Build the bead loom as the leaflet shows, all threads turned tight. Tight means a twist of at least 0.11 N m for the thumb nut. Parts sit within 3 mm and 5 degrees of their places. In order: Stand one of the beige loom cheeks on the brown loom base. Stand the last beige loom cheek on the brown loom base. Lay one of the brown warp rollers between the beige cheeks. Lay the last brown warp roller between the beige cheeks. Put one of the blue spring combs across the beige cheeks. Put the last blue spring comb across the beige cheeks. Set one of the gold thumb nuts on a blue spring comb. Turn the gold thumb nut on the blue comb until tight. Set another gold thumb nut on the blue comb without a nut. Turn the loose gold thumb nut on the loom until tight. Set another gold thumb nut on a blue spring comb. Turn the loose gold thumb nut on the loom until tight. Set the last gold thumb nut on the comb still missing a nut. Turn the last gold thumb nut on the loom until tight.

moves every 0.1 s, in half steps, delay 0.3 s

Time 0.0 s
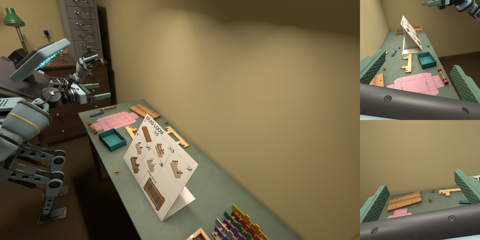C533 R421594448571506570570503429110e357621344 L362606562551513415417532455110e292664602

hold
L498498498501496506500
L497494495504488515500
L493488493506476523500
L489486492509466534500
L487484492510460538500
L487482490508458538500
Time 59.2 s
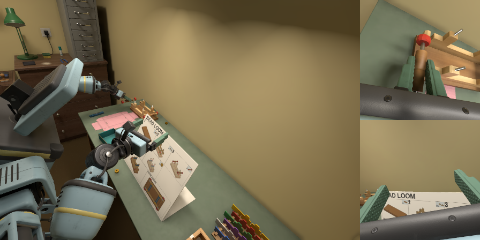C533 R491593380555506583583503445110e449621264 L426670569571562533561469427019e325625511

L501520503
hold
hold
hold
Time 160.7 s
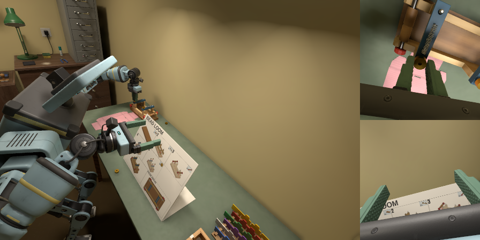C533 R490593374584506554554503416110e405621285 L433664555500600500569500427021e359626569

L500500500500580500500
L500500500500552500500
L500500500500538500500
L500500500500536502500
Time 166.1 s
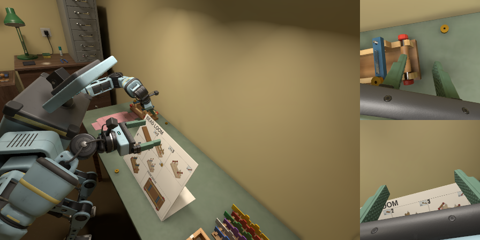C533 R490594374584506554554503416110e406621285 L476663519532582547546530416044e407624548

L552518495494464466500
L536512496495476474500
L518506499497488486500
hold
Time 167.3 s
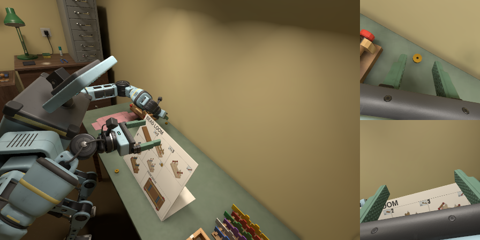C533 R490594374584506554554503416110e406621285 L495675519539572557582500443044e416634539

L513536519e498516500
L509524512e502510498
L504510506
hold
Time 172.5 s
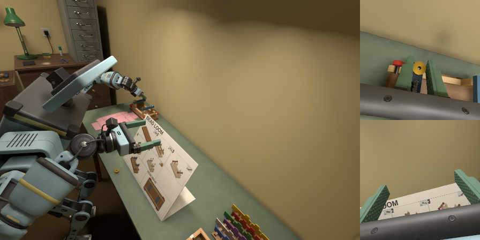C533 R490594374584506554554503416110e406621285 L449663570553572545566500425025e348631570

L500490500494504510500
L498474498485510529500
L498472496486526543500
Re500500500 L498486494498550548500e540480498
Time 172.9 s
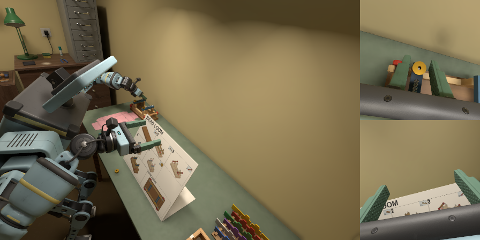C533 R490594374584506554554503416110e406621285 L449663570551574544565501424032e349631570

L498500496504566548500e534484496
L498502496504572546500
L498504496502574544500
L498504498498576540500
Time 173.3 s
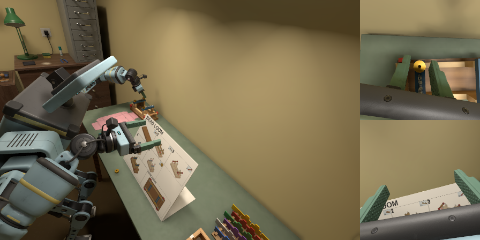C533 R490593374584506554554503416110e406621285 L449659569533590527534516407032e357627569

L496510498488564539500
Re500500500 L496518496476538539500e556488489
L498518496475516531500
L500508498489506515500
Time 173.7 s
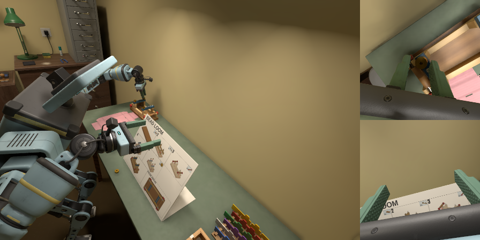C533 R490594374584506554554503416110e406621285 L448660569514598511476514404032e366626568

hold
L498500500
hold
hold
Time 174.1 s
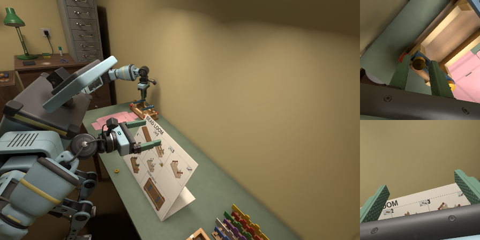C533 R490594374584506554554503416110e406621285 L448663568500600500467500405032e373625567

hold
L500502500
hold
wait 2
L500500502498498500496
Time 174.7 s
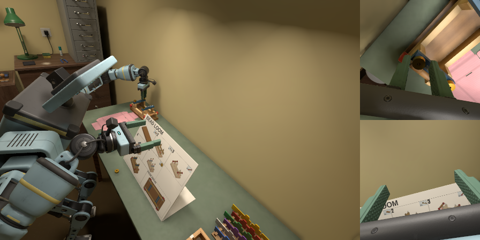C533 R490594374584506554554503416110e406621285 L448663568500600500468500405032e373625567

L498500504
L498500504500500500500
L500500502500502500485
hold
hold
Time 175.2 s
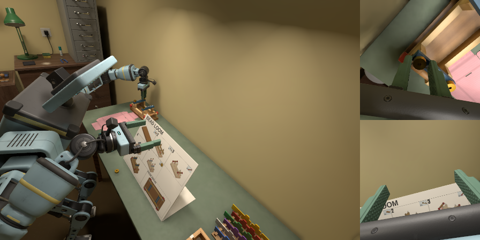C533 R490594374584506554554503416110e406621285 L448663569500600499469499405028e373625567

hold
L500500500500508500500
L500500500500546500500
L500502500500588500500
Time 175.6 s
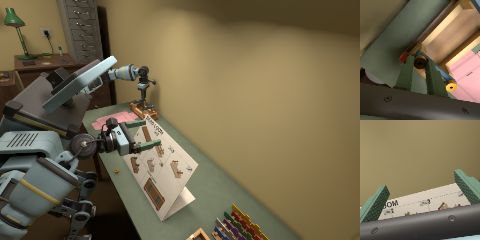C533 R490594374584506554554503416110e406621285 L448663569500600499468499405021e373625567

L500502500500608498500
L500502500500612498500
Re500500500 L500502500500612500500e500496500
L500502500500612500500
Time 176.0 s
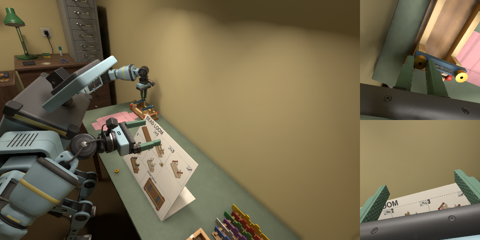C533 R490594374584506554554503416110e406621285 L448663569500600500423500437021e373626567

L500502500500614500500
L500502500500614500500
L500502500500612500500
Re500500500 L500502500500612500500e500496500
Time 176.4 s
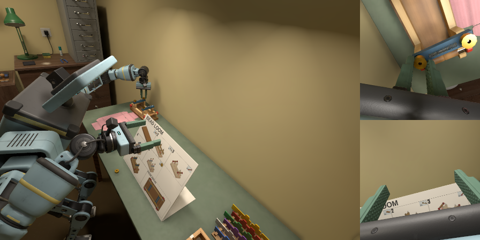C533 R490594374584506554554503416110e406621285 L448663569500600500402500517021e373626567

L500502500500612500500
L500502500500604500510
L500502500500566500507
hold
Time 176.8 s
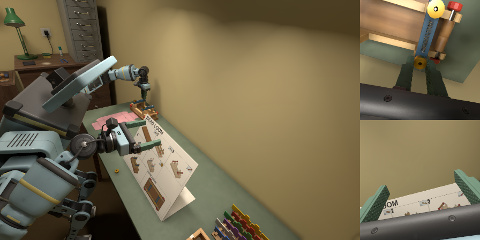C533 R490594374584506554554503416110e406621285 L448663569500600500448500586021e373625567

hold
L500498500500492500500
L500498500500452500500
L500498500500410500500
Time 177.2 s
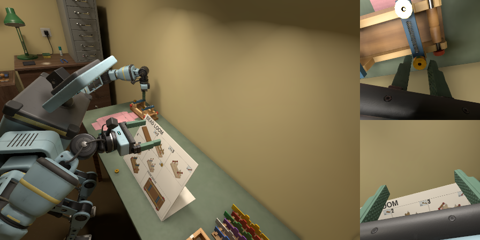C533 R490594374584506554554503416110e406621285 L448663569500600500475500597028e373626567

L500498500500392500500e498496502
L500498500500388500500
L500498500500386500500
L500502500500388500500
